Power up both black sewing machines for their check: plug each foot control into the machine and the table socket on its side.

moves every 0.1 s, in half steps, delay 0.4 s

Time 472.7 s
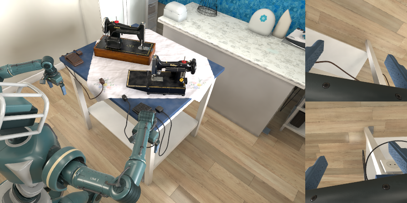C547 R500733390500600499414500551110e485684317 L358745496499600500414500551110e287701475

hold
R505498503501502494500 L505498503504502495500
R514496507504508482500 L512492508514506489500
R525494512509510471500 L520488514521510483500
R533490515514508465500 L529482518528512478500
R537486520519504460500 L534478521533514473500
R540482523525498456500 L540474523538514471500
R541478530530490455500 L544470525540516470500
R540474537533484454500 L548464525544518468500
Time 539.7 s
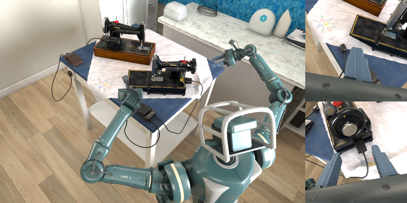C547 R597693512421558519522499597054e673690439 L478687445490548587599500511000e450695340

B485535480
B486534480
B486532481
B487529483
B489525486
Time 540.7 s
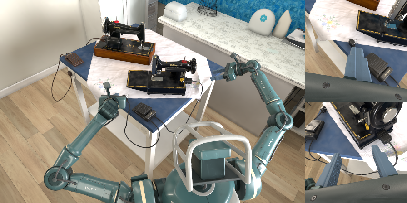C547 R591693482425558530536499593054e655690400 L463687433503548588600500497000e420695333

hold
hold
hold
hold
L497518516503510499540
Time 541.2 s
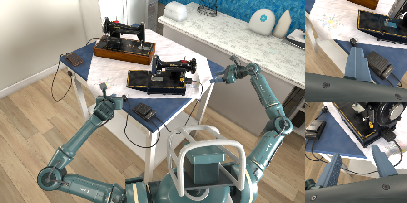C547 R589693478425558532538499592054e652690394 L461687432505548588600500494000e416695333

L495538535506520496540
L489554550509528495540
L488564558511534496540
L487570560511536496540
L489570561510536494536
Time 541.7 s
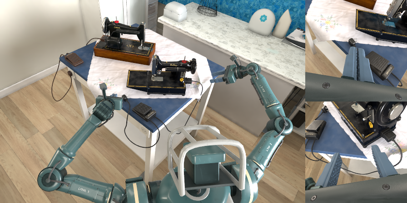C547 R589693478425558532538499592054e652690394 L460692436512546588599499487011e415699332

L489568561512536494500
L487568560513536495500
L487568560513536495500
L488568558511536496500
L490564555511536496500
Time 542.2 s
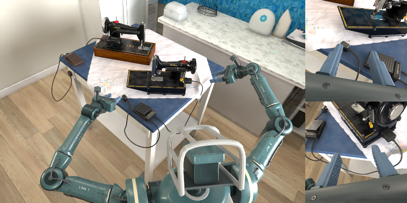C547 R589693478425558532538499592054e652690394 L458708450540538583591496458052e414706335

L489558550512532494500
L490546540511524496500
L493532525507516499500
L495516511
hold
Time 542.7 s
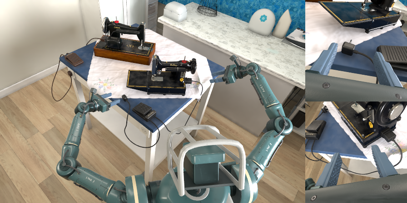C547 R589693478425558532538499592054e652690394 L454729468570526566569498427065e422723358

L497500501500500500500
hold
hold
L515504511498500504487
L528510524
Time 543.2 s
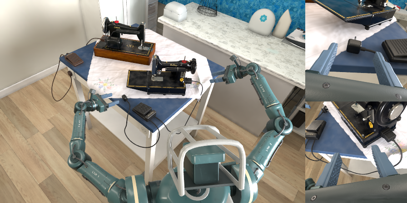C547 R589693478425558532538499592054e652690394 L453733471575523561563500422065e427725364

L535512530498500504500
L534512527498498504500
L530512525
L528512524
L526512521
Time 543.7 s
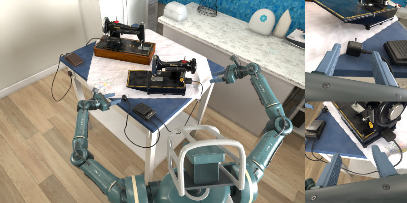C547 R589693478425558532538499592054e652690394 L458735475575526561563500422052e431725369

L519510516
L511506510
hold
hold
hold
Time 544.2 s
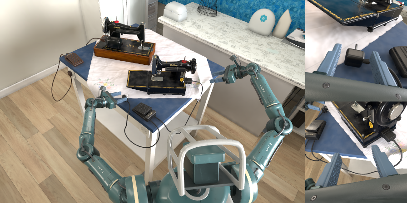C547 R589693478425558532538499592054e652690394 L465738481575526561563501423052e435726373

L500500500500500500460
L500500500500500500460
L500500500500500500460
L500500500500500500462
hold
hold
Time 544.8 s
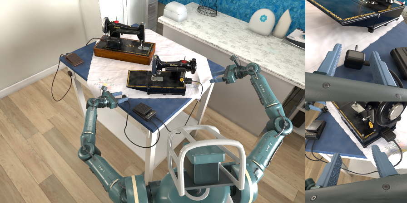C547 R589693478425558532538499592054e652690394 L466738482574526561563501423042e436726374

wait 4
L494488493
L486468482501500503500e479482483
L480462464509500509500e458478454
L476472438519498520500e436492419
L475490422528496529500e431502399
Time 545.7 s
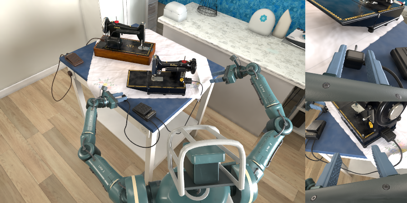C547 R589693478425558532538499592054e652690394 L466738482575526561563501423035e436726374

L481508418535494534500
L492522423536496537500
L503528428536496537500
L517540435534496536500
L533552445534496536500
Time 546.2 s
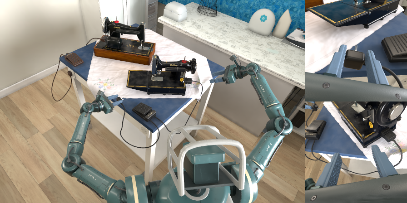C547 R589693478425558532538499592054e652690394 L459732467567528568564525427035e423723358

L546558455534494536500
L551564462534494536500
L556564465532496535500
L558564466533496533500e501498507
L556562465533496533500
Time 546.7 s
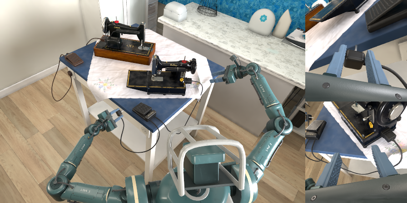C547 R589693478425558532538499592054e652690394 L464743449554524581550568446035e414726334

L557568463532494535500
L555562464533494533500
L554560466531494532500
L544550472525496527500
L532536480517498519500
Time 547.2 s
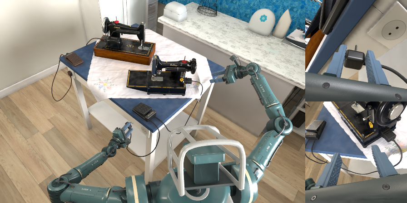C547 R589693478425558532538499592054e652690394 L479761438544513589524594474035e414727332

L519520489512498512500
L509508495
hold
hold
hold
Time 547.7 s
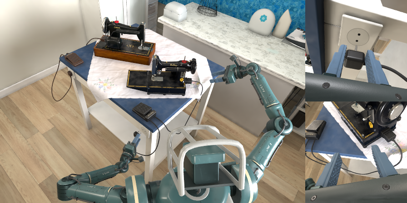C547 R589693478425558532538499592054e652690394 L491774430539501592501600498035e418738338

hold
hold
hold
hold
L507498503502500501500
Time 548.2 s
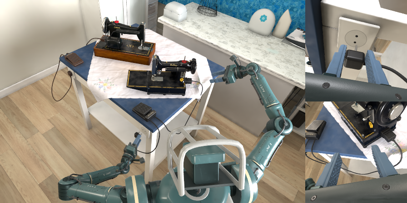C547 R589693478425558532538499592054e652690394 L492774430538500592500600499035e418739339

L514498507
L515498509
L513498510
L510500511
L510500511502500501500
L510500511
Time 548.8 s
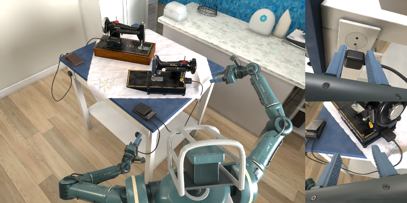C547 R589693478425558532538499592054e652690394 L493774431538500592500600500035e419740340

L510498511
L510498511
L508500511
L506500507
hold
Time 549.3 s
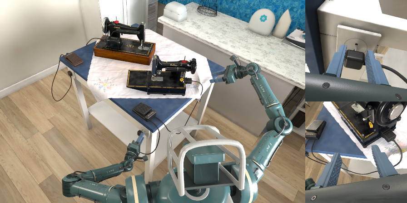C547 R589693478425558532538499592054e652690394 L497774434538499592500600501035e421742345

hold
hold
L510500516
L515500525
L516498532498504499500
L515498534
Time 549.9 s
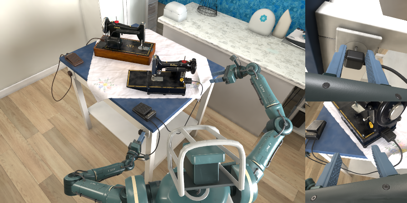C547 R589693478425558532538499592054e652690394 L498774435538499593499600501035e422743345

L514498535500504500500
hold
hold
hold
hold
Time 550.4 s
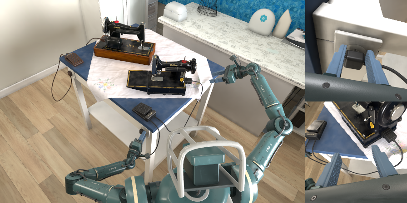C547 R589693477425558532538498592054e652690394 L499774437538500592500600500035e423743347

L511498527e509498522
L509498518e506496516
L505498509500500500500
L502498501500498500500
L499498497
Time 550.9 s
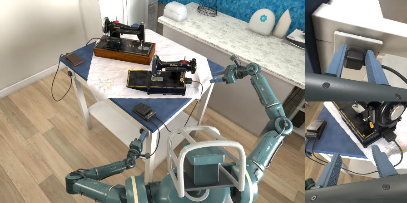C547 R589693477425558532538498592054e652690394 L500774438539499592500600501035e423744348

L497498496
L497498496502498501500
hold
hold
L500500500500500500500
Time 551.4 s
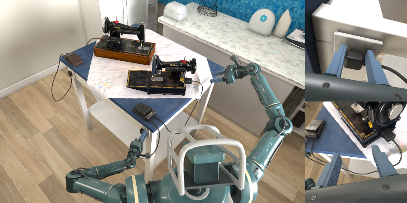C547 R590693478425558532538499592054e652690394 L500774438538500592500600500035e423743348

hold
hold
hold
L499500497500500500535
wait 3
L500500500
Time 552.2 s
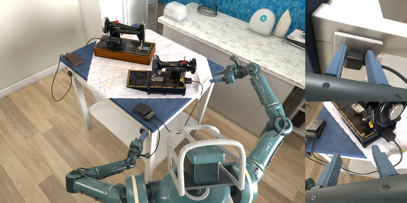C547 R589693478425558532538499592054e652690394 L500774438538500592500600500035e423743348

hold
hold
hold
L498500499
L490500480500498500500
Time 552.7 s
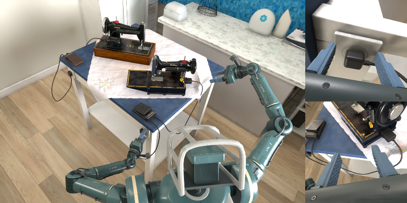C547 R589693478425558532538499592054e652690394 L500774437538500592500600500070e423743348

L478500452
L464494430
L453484421
L448476422
L448472427503500499500
L458476445
L470484461
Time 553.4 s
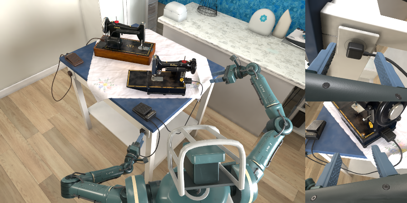C547 R589693478425558532538499592054e652690394 L493773426537500593500600500070e417738335

L483490479
hold
hold
hold
hold
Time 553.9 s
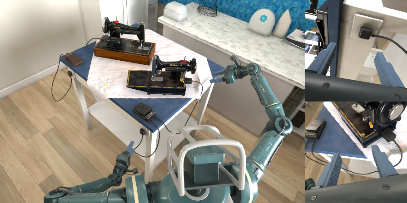C547 R589693478425558532538499592054e652690394 L483767411537499593500600501070e413728319

hold
L501500503
hold
hold
hold
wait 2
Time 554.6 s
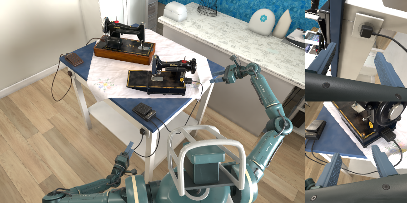C547 R589693478425558532538499592054e652690394 L482767410537499593500600501070e413728319

hold
hold
hold
hold
hold
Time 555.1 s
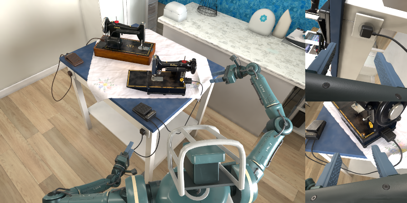C547 R589693478425558532538499592054e652690394 L482767410537499593500600501070e413728319

hold
hold
hold
hold
hold
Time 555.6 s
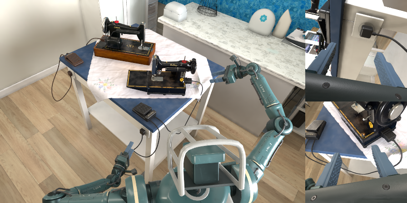C547 R589693478425558532538499592054e652690394 L482767410537499593500600501070e413728319

done
